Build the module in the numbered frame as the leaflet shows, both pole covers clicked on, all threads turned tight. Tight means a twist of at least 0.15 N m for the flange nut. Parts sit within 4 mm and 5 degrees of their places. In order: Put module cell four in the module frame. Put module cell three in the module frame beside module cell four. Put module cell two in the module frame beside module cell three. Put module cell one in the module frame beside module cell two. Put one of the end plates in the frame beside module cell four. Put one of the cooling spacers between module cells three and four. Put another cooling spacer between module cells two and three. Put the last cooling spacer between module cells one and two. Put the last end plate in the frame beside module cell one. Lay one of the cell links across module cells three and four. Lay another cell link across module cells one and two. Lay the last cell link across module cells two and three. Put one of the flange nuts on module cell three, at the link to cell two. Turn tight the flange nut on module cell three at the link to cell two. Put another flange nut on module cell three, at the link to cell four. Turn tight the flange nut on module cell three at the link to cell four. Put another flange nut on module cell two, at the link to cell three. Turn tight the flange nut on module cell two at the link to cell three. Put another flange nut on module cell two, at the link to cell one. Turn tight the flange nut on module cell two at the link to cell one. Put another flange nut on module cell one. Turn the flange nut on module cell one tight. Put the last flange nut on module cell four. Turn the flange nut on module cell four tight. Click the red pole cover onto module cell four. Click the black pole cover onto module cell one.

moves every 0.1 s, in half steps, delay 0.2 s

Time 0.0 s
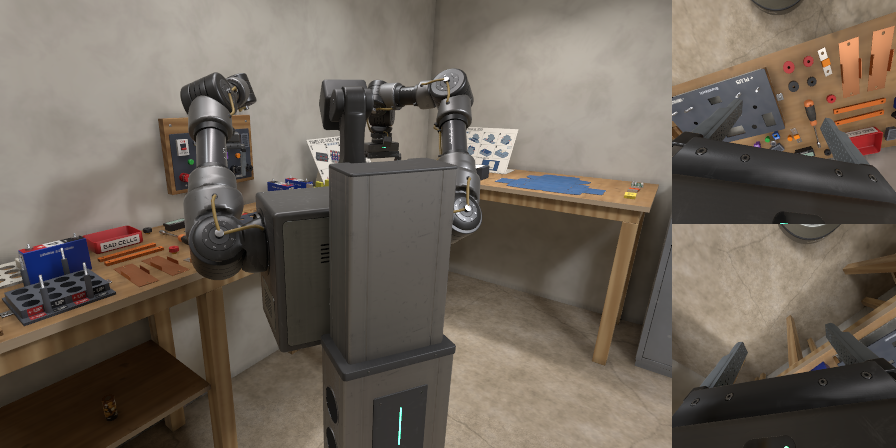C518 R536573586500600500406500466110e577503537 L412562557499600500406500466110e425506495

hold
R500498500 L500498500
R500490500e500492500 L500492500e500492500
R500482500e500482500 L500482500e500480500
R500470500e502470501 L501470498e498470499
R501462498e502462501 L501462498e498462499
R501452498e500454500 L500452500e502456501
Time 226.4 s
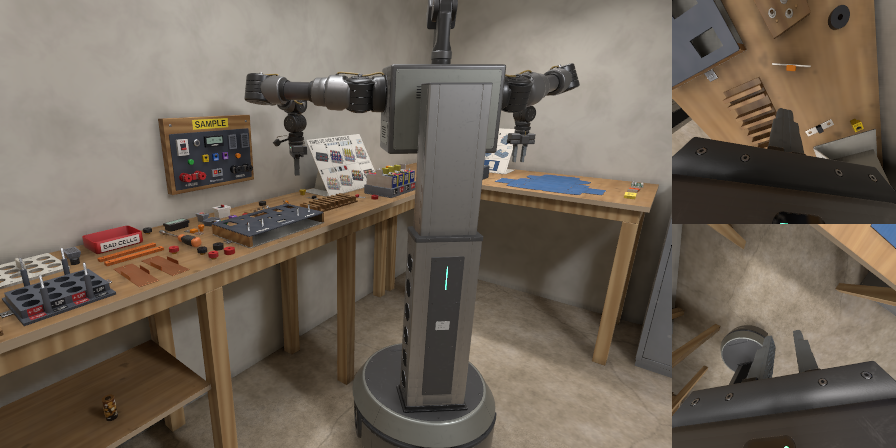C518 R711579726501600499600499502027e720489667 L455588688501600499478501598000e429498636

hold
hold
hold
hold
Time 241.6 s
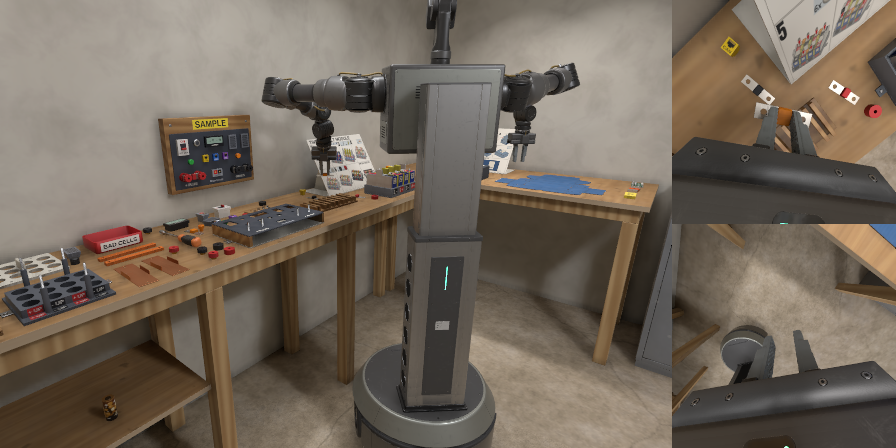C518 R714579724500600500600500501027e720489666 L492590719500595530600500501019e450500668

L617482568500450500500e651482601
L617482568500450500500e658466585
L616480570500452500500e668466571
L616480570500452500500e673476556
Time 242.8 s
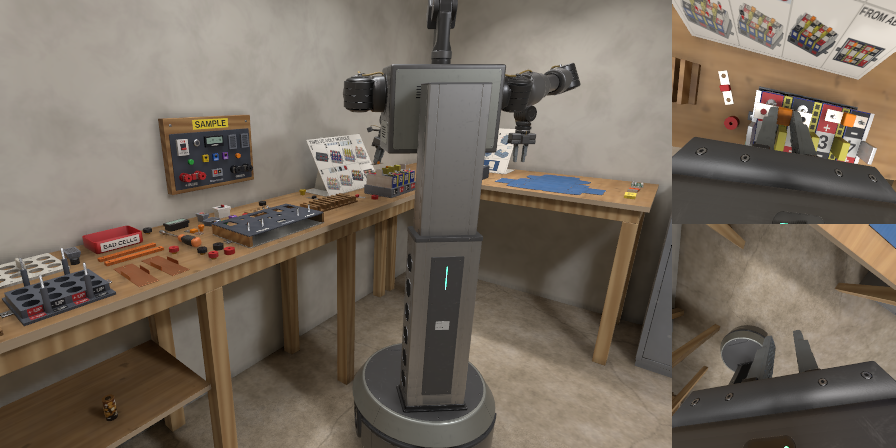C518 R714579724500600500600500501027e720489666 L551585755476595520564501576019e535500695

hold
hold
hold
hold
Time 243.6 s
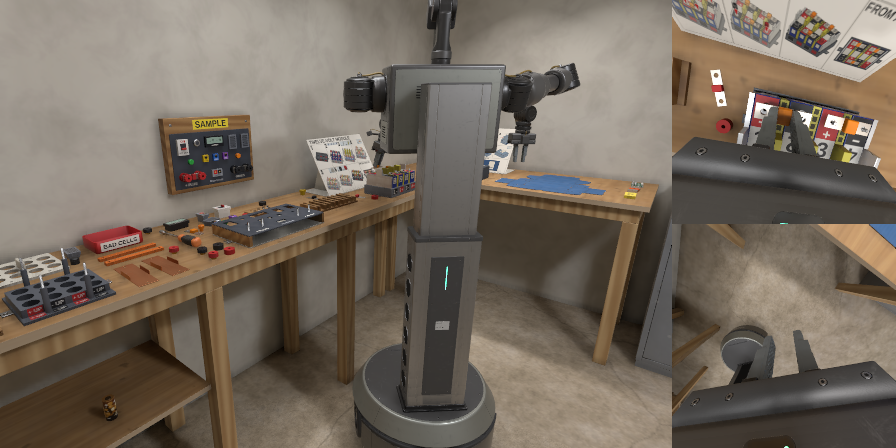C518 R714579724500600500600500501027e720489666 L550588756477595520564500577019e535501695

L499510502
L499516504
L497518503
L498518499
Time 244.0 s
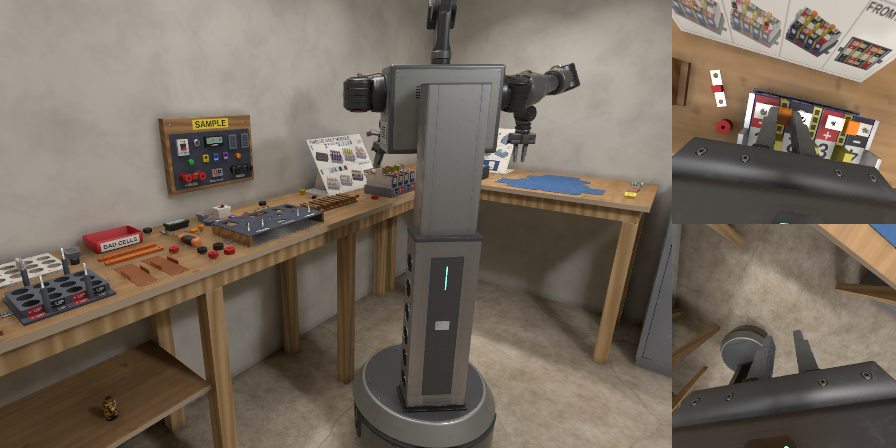C518 R714579724500600500600500501027e720489666 L550589756477595520564500576019e535503695

L499516497
L500510500
hold
hold
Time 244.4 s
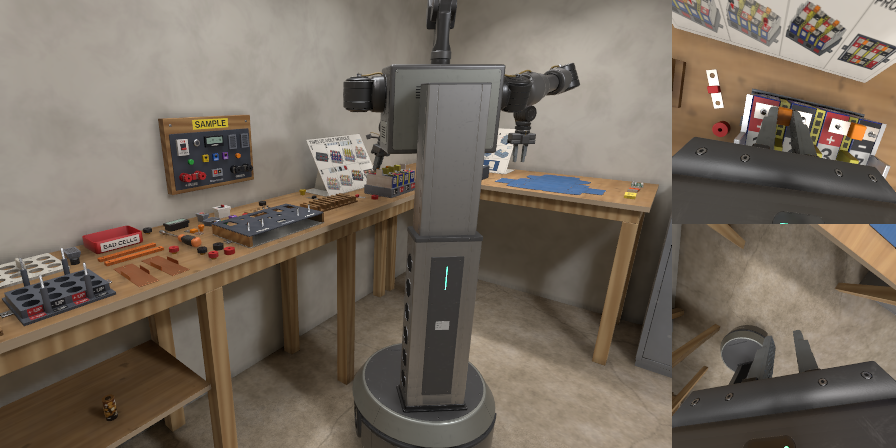C518 R714579724500600500600500501027e720489666 L550593757476595520564500576019e536505695

hold
L500500500500500500510
L500500500500498500508
hold
hold
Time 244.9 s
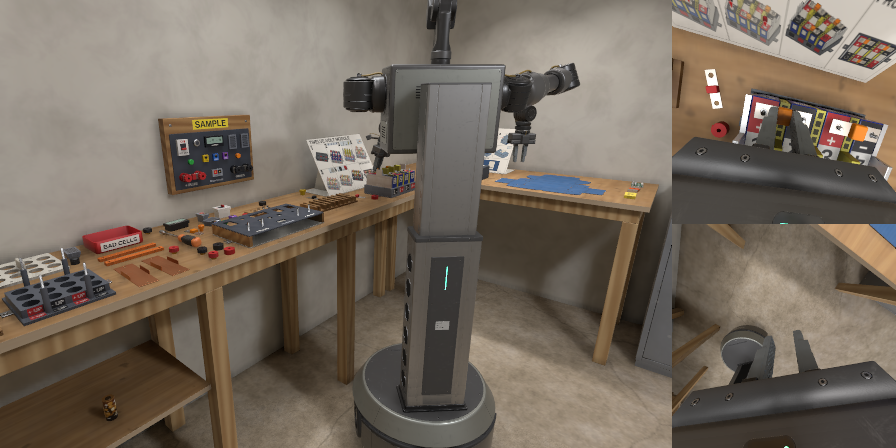C518 R714579724500600500600500501027e720489666 L550593757477595520564500577020e536505695

hold
hold
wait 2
R486500481500488500504 L501478496
R471500460500476500512 L508458490498500499500
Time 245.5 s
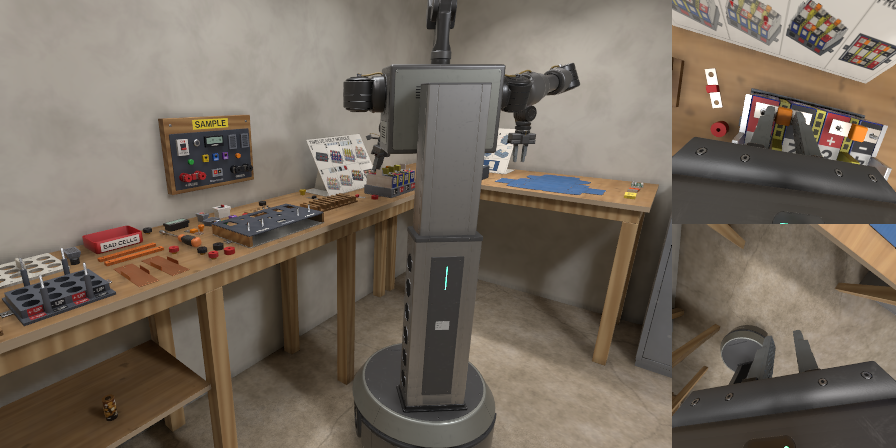C518 R714579724500600500600500502027e720489666 L550593757476595520564500577027e536505695

R452498438500462500500 L528444473491500490500
R444498426500456500515 L552448450482500480500
R448498430500458500500 L568454439478500474500
R459500445500468500500 L570464438475500471500e483460500
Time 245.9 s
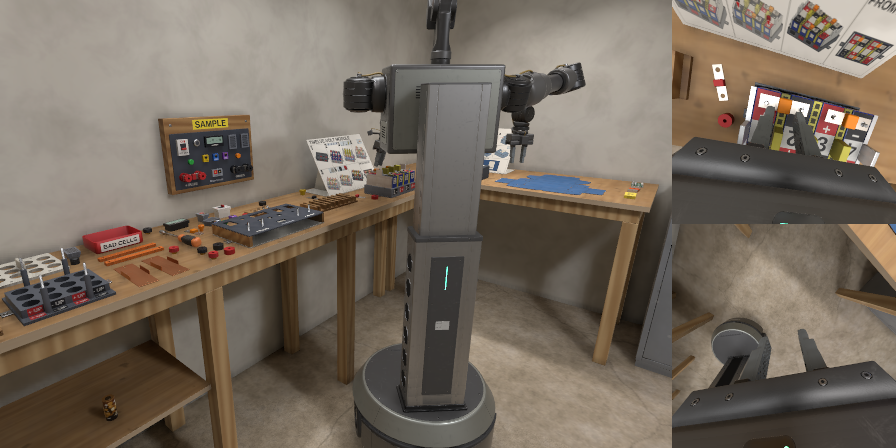C518 R705579712500600500597500526043e725489660 L557583751484598513564500577027e534498695

R477500471500482500500 L558476448478500474500
L541484462484500481500
L523494479489500489500
hold
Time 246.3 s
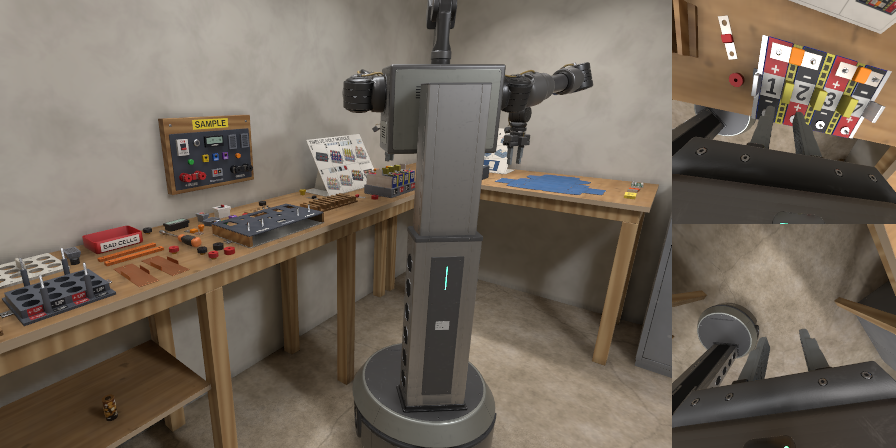C518 R701579707500600501593499537043e728489656 L566579742498600502564500577027e530493695

hold
hold
hold
B500500503
B500500510
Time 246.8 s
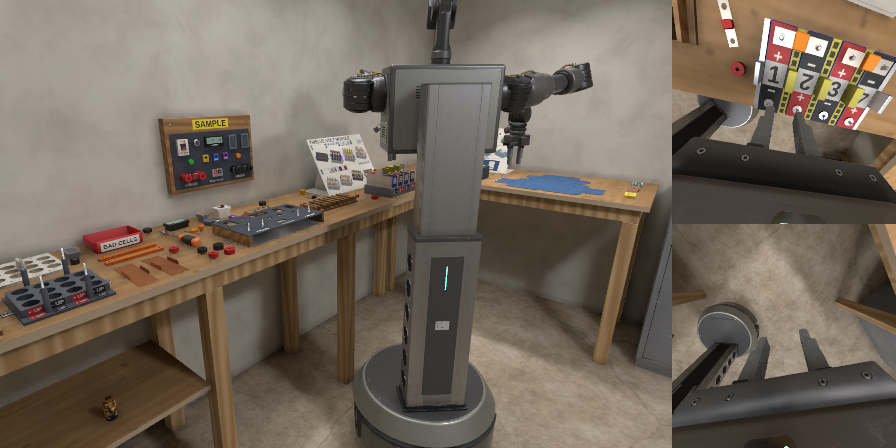C518 R701579707500600500593500537043e728489656 L567579741500600500564501577027e531493695

B500500519
L498500499 B500500528
R495498502 L496500500 B500500536
L494500500 B500500543
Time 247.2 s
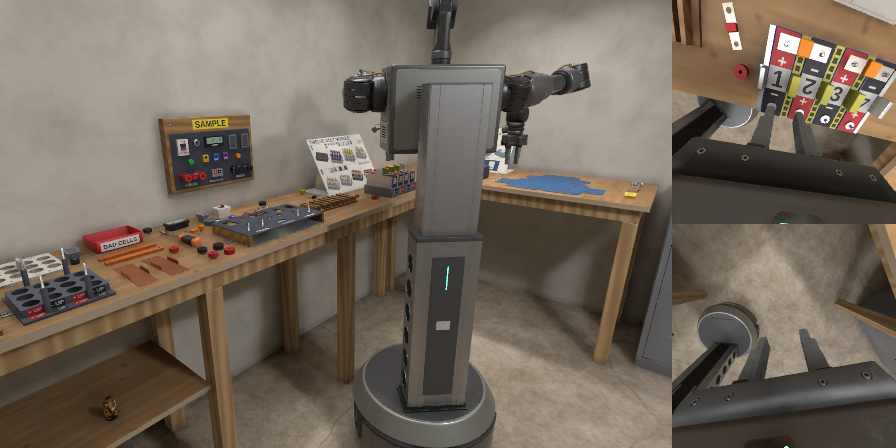C518 R697579711500600501592500540043e724489663 L562579741500600500561501579027e526493692

B500500549
B500500556
R498500499 B500500561
B500500567
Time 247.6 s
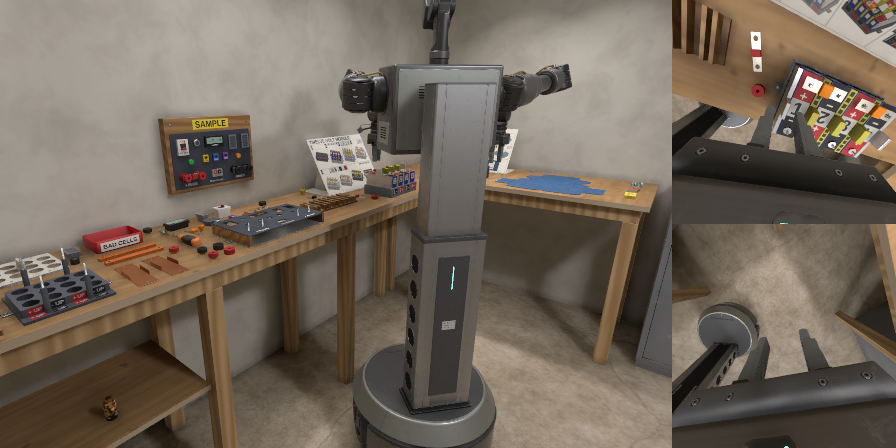C518 R677579727500600500585500553043e712489682 L539579736500600500549501587027e511493684

R497500501500498500500 B500500572
R497498501 B500500578
L497500497 B499500581
B499500584
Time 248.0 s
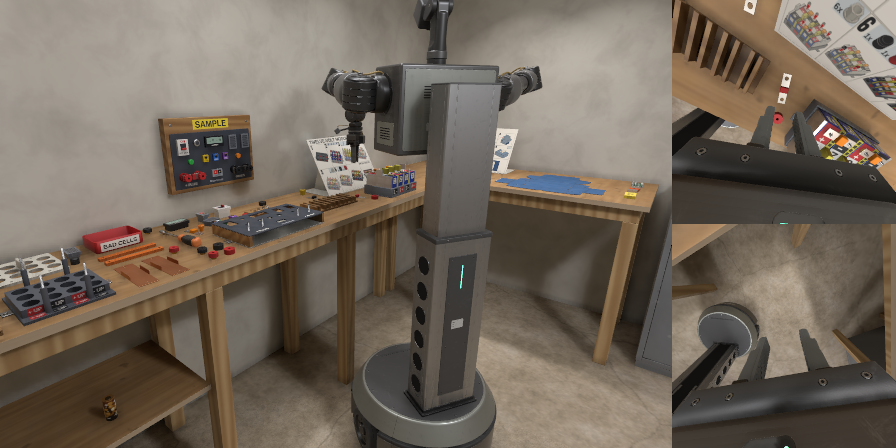C518 R651579741500600500574500568043e690489706 L514579726500600499533501594027e493493667

R499498497 B500500585
B500500587
B500500588
B500500589
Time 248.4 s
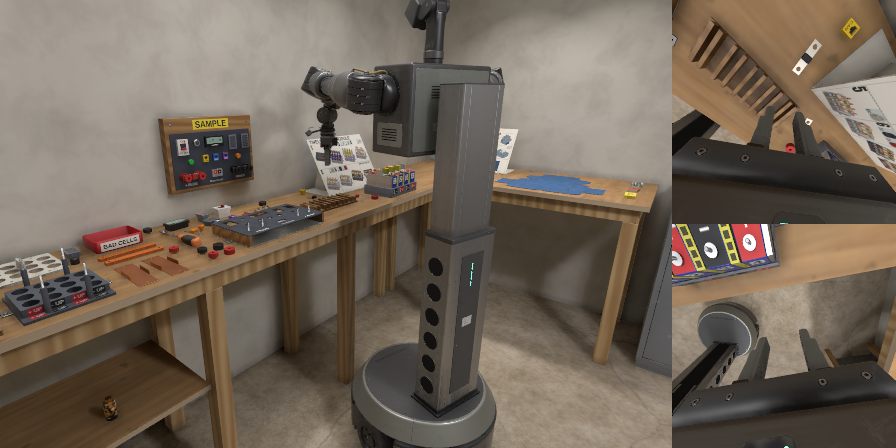C518 R612579752500600500555500583043e658489728 L482579705500600500509500600027e476493643

B500500587
B500500587
B499500584
L501498498 B500500581
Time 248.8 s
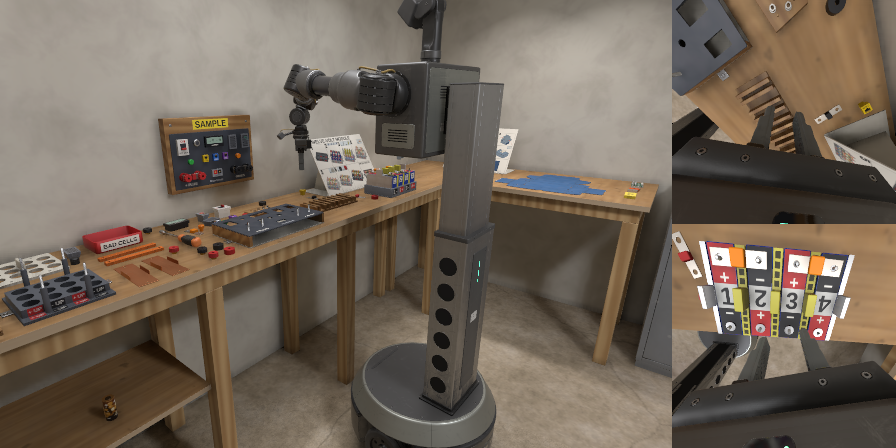C518 R569579754500600500533500595043e620489742 L456579676500600499484501599027e466493614

B500500577
B500500573
B499500569
B500500563
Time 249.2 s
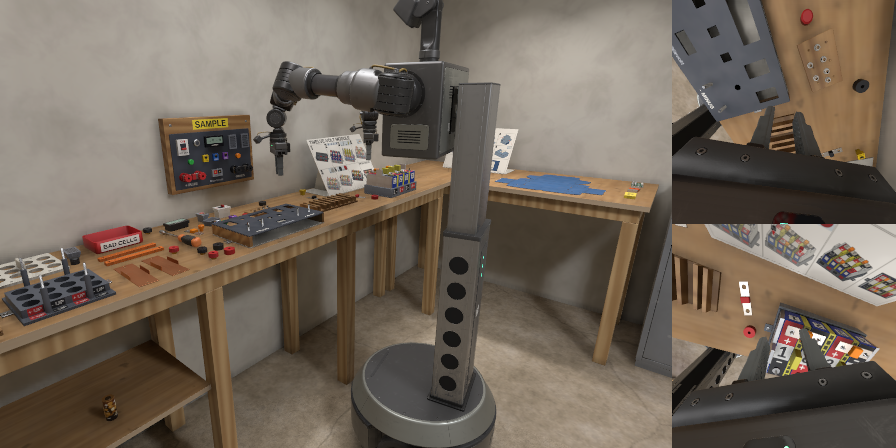C518 R531579747500600500510500599043e584489747 L439579644500600500462500592027e462493587

R503498499 L502498501 B500500556
B500500550
B500500543
R504500501 B500500536
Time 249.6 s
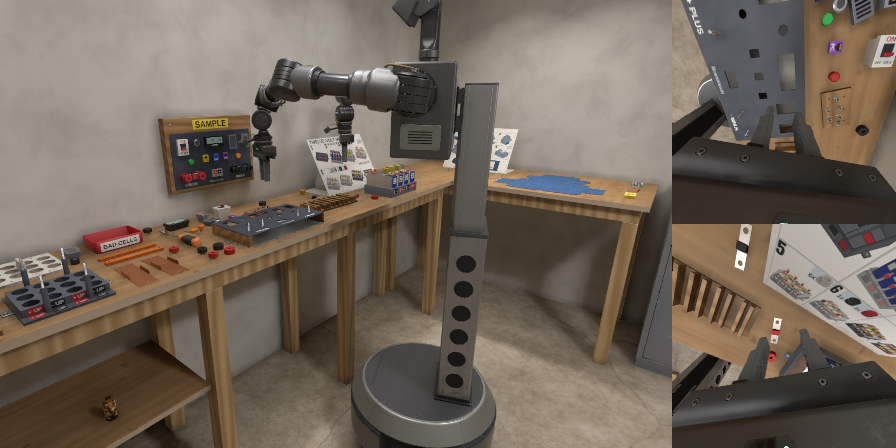C518 R504579735500600500493500600043e558489745 L431579618500600500446500584027e464493567

L501500503 B500500527
B500500520
B500500512
R503500503500502500500 L501500503 B500500506
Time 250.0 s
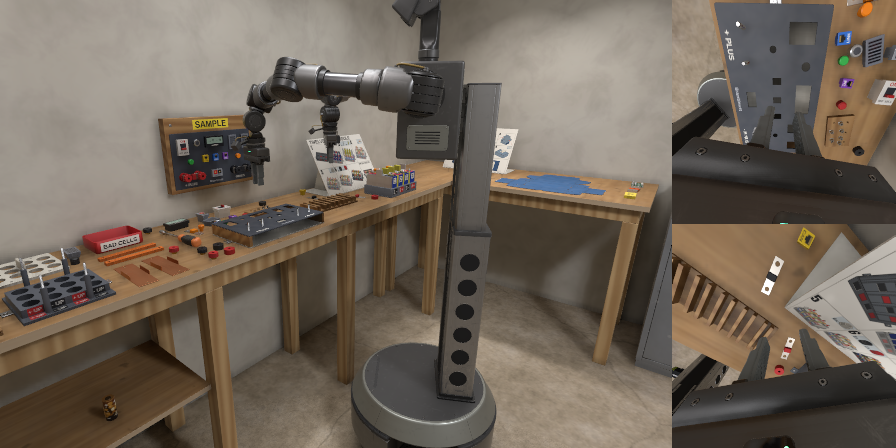C518 R490579727500600500483500599043e545489742 L429579603500600500438500579027e466493557

B501500507
B503500517
B505501530
R496500494 L496500494 B508501542
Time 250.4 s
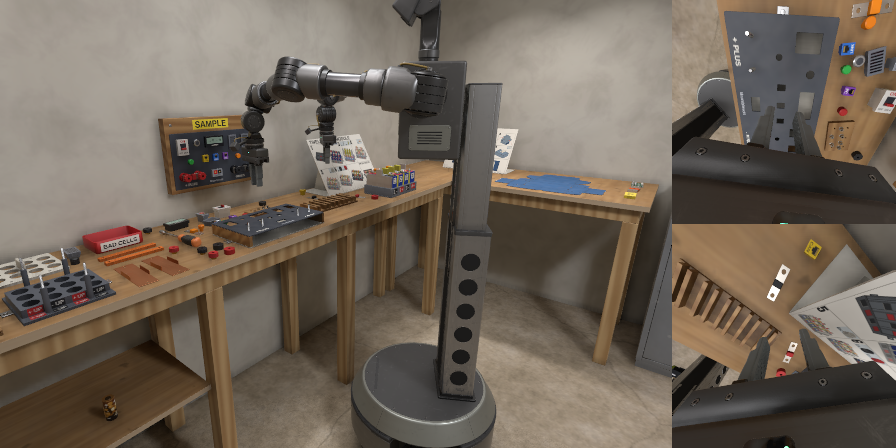C518 R486579724500600500481500598043e540489741 L429579599500600500436501577027e467493554

R492500493 L495502491 B510501550
B511501558
B512501566
R501498498500498500500 L503498499 B514501573
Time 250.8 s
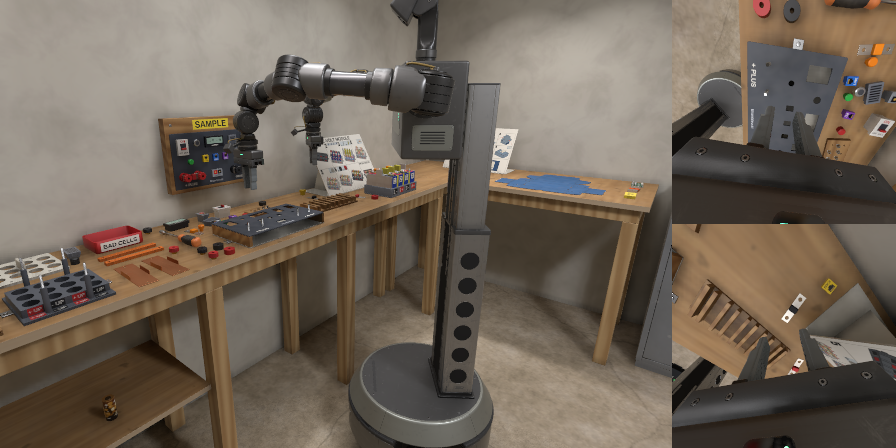C518 R463579709500600500467500594043e514489733 L424579576500600500426501567027e469493538

B515501578
L500500496 B515502582
B515502583
B515502581
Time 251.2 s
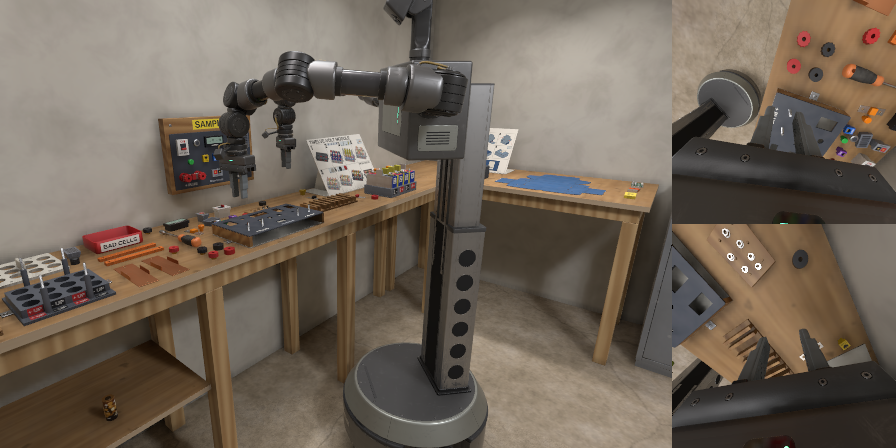C518 R437579684500600500449500586043e478489715 L424578547500600500414501551027e477493514

B515502579
B514502575
B513502571
B511501563
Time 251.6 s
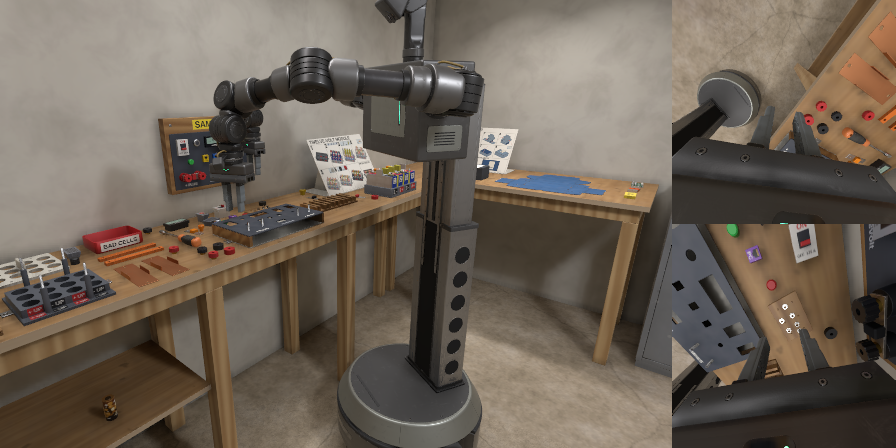C518 R409579642500600500428500569043e445489687 L433579506501600500404501527027e490493491

B510501556
R503498503 B508501546
B507501536
R502500505 L500498504 B505501525
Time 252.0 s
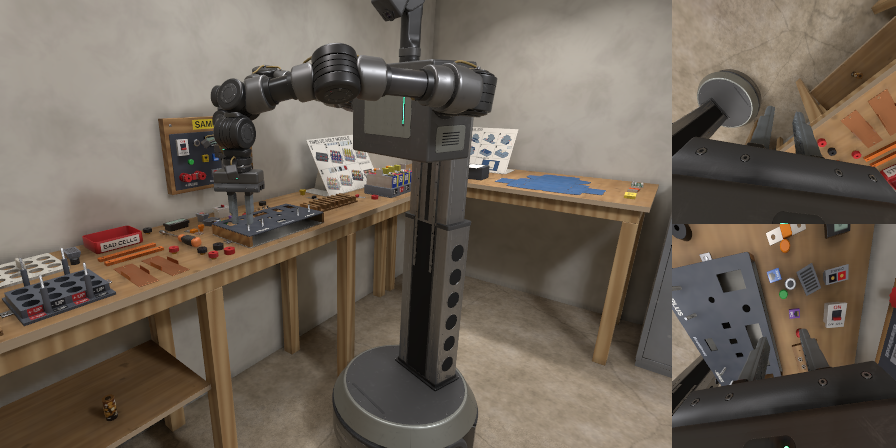C518 R399579616500600500419500558043e426489664 L442579485501600500401500513027e502493478

R500500504 B502501513
R500502504500502500500 L498500506
hold
hold
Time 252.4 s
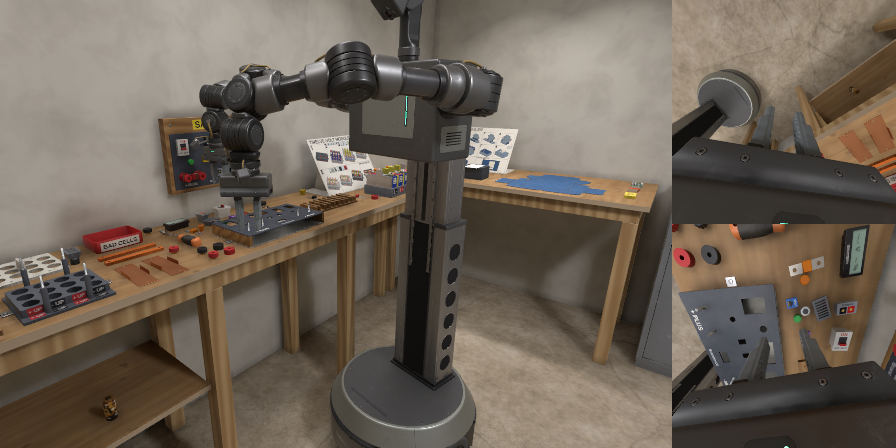C518 R396579605500600500415500553043e421489657 L447579477501600500400500507027e506493475

R500498500
hold
hold
hold
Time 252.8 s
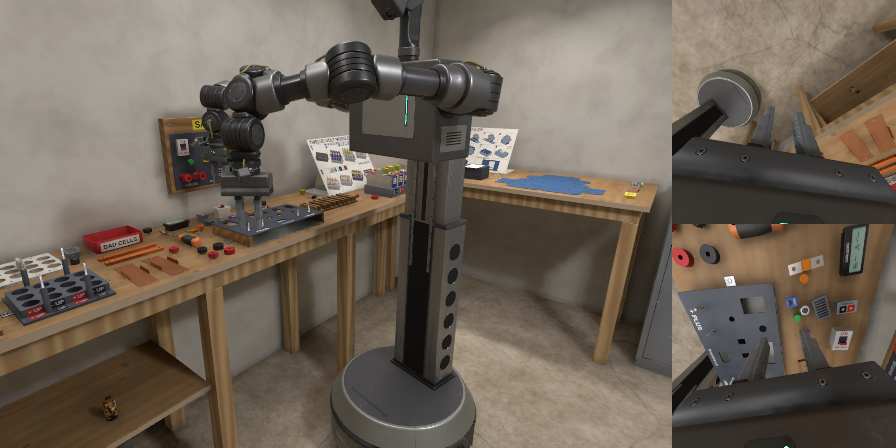C518 R396579606500600500416500554043e421489657 L447579478501600500400501507027e506493475

hold
R484514496 B500500500
R464530488
R441550481500498500500
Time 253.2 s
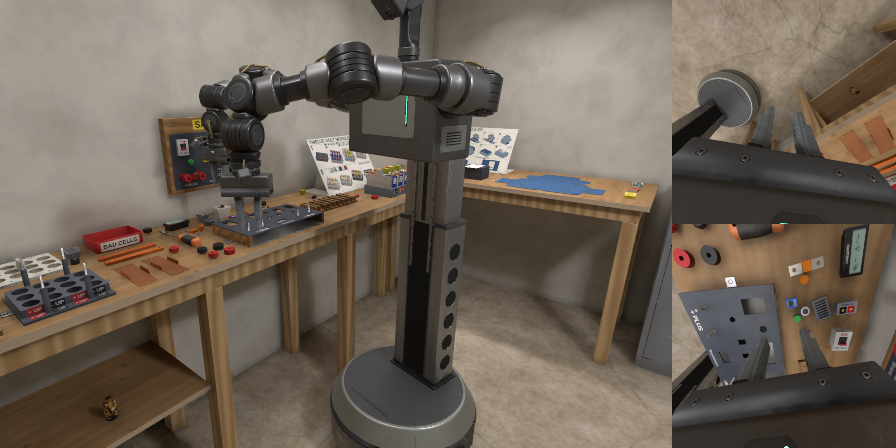C518 R396579606500600500416500554043e421489656 L447579478501600500400501507027e506493475

R425562477
R414572472500496500500
R410576473
R422576475499496502500e482558415
